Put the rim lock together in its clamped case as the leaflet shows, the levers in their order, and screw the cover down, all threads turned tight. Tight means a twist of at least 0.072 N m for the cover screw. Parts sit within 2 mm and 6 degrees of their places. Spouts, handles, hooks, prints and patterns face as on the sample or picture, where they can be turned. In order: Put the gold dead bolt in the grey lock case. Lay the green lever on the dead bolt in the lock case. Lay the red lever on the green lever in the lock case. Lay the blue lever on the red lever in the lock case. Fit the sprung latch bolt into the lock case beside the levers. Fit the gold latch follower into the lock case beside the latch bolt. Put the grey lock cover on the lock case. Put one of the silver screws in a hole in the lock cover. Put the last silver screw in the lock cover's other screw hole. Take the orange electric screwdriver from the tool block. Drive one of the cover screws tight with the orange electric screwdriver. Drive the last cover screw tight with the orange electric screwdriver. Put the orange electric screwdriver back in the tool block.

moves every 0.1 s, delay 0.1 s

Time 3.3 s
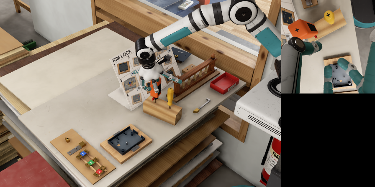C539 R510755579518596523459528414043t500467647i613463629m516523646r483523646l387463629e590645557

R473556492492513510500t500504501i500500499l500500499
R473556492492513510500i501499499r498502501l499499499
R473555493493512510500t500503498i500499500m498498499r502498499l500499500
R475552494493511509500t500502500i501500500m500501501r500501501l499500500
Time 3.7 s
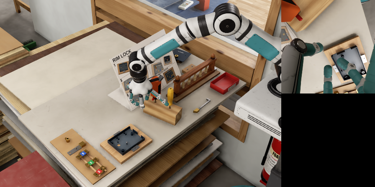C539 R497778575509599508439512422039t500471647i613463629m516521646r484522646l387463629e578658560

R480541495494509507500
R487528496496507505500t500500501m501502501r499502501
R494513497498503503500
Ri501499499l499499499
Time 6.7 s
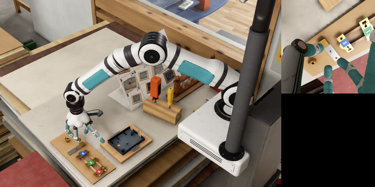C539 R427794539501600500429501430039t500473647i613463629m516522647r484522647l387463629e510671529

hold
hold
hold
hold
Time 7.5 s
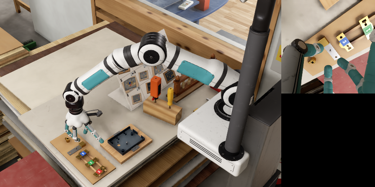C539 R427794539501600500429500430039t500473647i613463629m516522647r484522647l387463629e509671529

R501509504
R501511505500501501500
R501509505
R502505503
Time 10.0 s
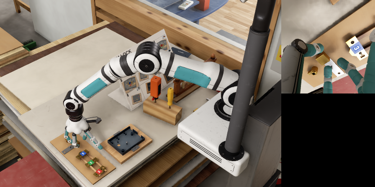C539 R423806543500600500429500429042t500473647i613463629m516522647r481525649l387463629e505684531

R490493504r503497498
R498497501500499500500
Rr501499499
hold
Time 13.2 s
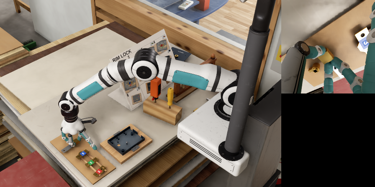C539 R419810544500600500431500428018t500478646i603466637m507512646r492512646l397467637e503690532

R535478504i495502504m494485491l506502504
R549483506i493502504l507502504
R558488507500501500500i495501503r506486491l507502504
R561492507t500519489i499500500
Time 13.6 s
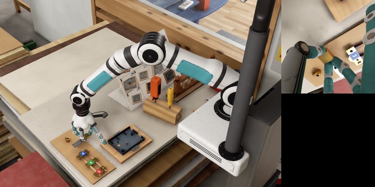C539 R438802547499600500431499428018t500478646i594469643m507512646r492512646l406469643e511668533

R561494506500501499500i499500500l504502502
R561496507
R561498507500501499500i497501502m494485491r505486492l503501501
R562499507i496501502
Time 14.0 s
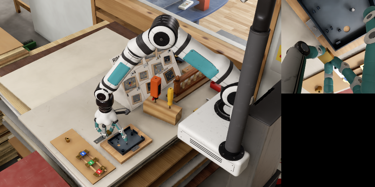C539 R460801550499600500430500429018t500478646i594469643m507512646r492512646l410471645e519657535

R560500506500501499500
R557500506500502499500i499501500m494484491
R547500505i499501500m495484491
R535500504
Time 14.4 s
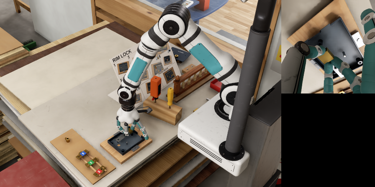C539 R485801553500600500428500430018t500478646i590471645m508512646r492512646l411471645e527648538

R521500502
hold
R502499500
Ri499500500r504485491
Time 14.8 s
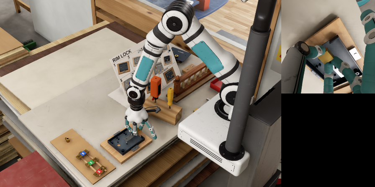C539 R492801554500600500428500430018t500478646i590471645m508512646r492512646l411471645e531645540

hold
R501503499500501500500
R502510497
R502513497500501500500
R501512498
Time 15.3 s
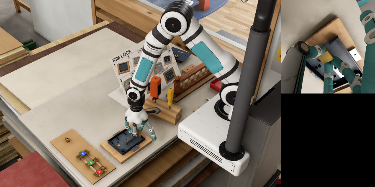C539 R492804553501600500428501431018t500478646i589471645m508512646r492512646l411471645e529647540

R501509500m496483490r503486492
R502509500500500501500
R502506500
hold
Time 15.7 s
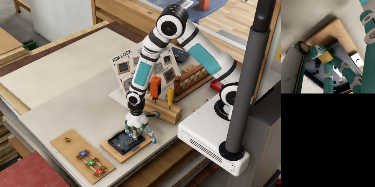C539 R492809553500600500427500431018t500477646i589471645m508511646r492512646l411471645e526650541

R501499500
hold
Rt500519490m495485491r504487493
Rt500509496m498492496r501493497
Rt500499500m500499500r499500500
Rm501500500
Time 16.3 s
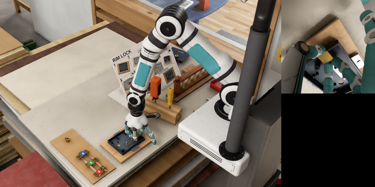C539 R492809553500600500427500431018t500477647i589471645m508512646r492512646l411471645e525651541

Rm501501500r499501500
Rt500500499
Rt500499500i503499499m502502500r498502500l497499499
Rm502502500r498502500
Rt500499500m503502500
R501498500m501501500
hold
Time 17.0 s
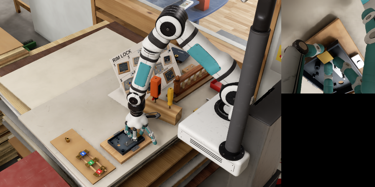C539 R492809553500600500427500431026t500474647i592470644m511515646r490515646l408470644e525651541

R502493500t500501500i508497495m502502500r498503500l492497495
R502487500i513496492m503504500r497503500l487496492
R498483497500504500500t500502500i513496492l484495489
R491482493500509500500t500502500i511497492r498502501l488496491
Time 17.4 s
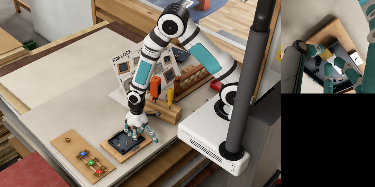C539 R491805552500600500426500433030t500475647i602467637m513518646r487518646l397467637e528648540

R480484486500517500500i509497493l491497493
R469489478500527500500i507498494l494498495
R463494472500534500500i505498496
R460497470500537500500
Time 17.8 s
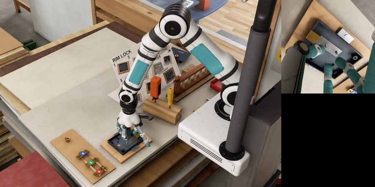C539 R479800543501600500407501463031t500476647i612464630m514519646r486519647l388464630e526648533

R459499470500537501500l499500499
R459500470500537501500
R459501470500538501500
R459502470499538501500l498499498
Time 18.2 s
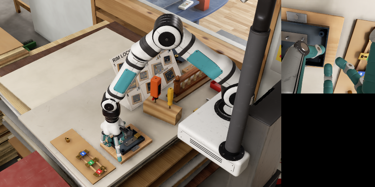C539 R464800532500600501401500510031t500476647i613463629m514519646r486519647l389464631e521652527

R460503470499537501500
R461503471500535501500
R468502476500530501500l499500499
R477501482500523501500
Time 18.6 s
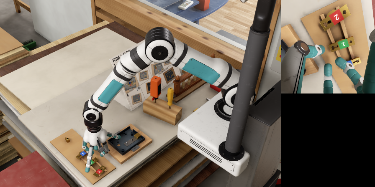C539 R445802518500600501422500563031t500476647i613463629m514519646r486519647l387463629e513663518

R487500490499514501500
R496500496
hold
Rl498499498
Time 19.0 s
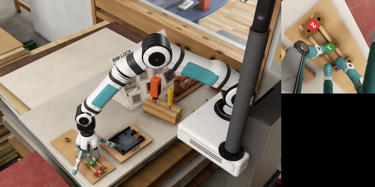C539 R441803515500600500431500572031t500476647i613463629m514519646r486519647l389464631e512665517

hold
R501505501500500500500
R502515502
R502521502
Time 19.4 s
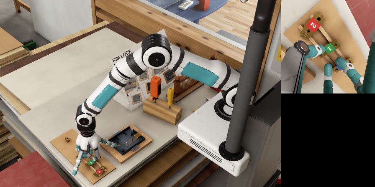C539 R441804515500600500430500572031t500476647i613463629m514519646r486519647l387463629e511666517

R501519501
R501512500
hold
hold
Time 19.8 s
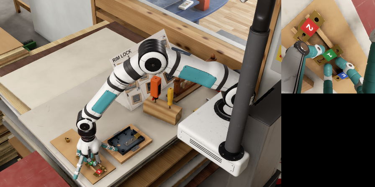C539 R441811516500600500430500572030t500476647i613463629m514519646r486518646l387463629e508671517

R502501499r500501500
hold
Rt500504500m498498500r502497500
R502500500t500505500m498497501
Rt500505500
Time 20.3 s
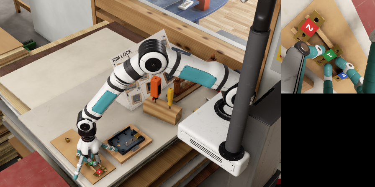C539 R441811516500600500430500572028t500478647i613463629m513518646r487518646l387463629e508671517

Rt500505500m497496500r503497500
Rt500505500m497496500r503497500
Rt500500499m499498500r500501500
Rt500504497m498497498r502498498l501500501
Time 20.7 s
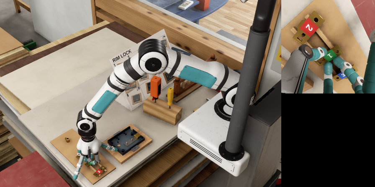C539 R441811516499600500430500572020t500483647i613463629m511515647r489515647l387463629e508671517

Rt500505496i497501502m497496497r502497497l503501503
R503496500t500506497i496501504r502496498l505502504
R503489500i495502504m497496498r502496499l505502505
R510481506t500505498i494502505m498495497r502496498l505502504
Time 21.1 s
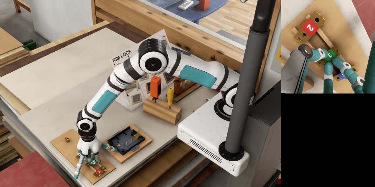C539 R441810516500600500430500572017t500485645i610464632m509514646r490514645l391465632e509671517

R522478514t500506497i494502505m497495497r503495497l506502505
R536478524t500507497i494502505m497495497l506502505
R546481531t500508496i494502504m497494497r503495497l506502505
R552485536t500509496i494502504r503494497
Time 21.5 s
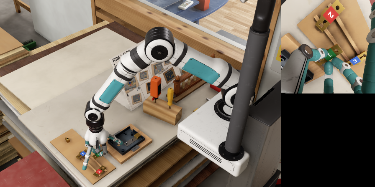C539 R452802523499600500430500572015t500485645i603467638m508514645r492514645l396466637e514661520

R554489536t500509495i495502503l502501501
R553495536i494502504
R551501534
R541507528i495501503l498499499
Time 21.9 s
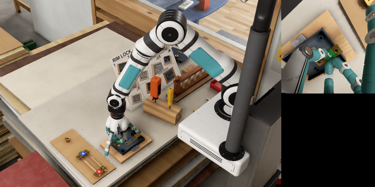C539 R474799539499600500430500572014t500485646i596469642m507513645r493514645l403469642e524649529

R528512518
R515511509i499500500
R506506503
Ri499501500
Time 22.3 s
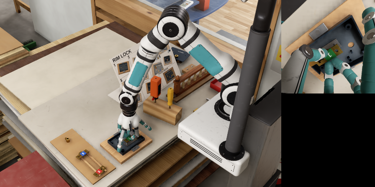C539 R484804546500600500430500572014t500485646i593470644m507513645r493514645l400468640e526648535

Ri498501501
hold
R501501500i497501501l501500500
R501506500499501499500
R501509500l502501501
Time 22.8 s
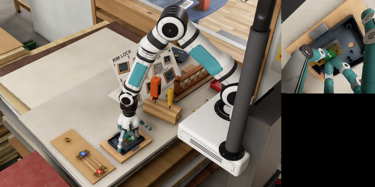C539 R484804546500600500430500572014t500485646i590471645m507513645r493514645l401468640e525650536

R501508500l504502503
R501507500l505502503
R501507500
R501505500l501500500
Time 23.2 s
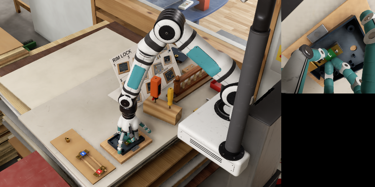C539 R483808546501600499431501572014t500485646i589471645m507513645r493514645l404469642e523652536

Rl501500500
Rl502500501
Rl503501501
hold
Rl503501501
hold
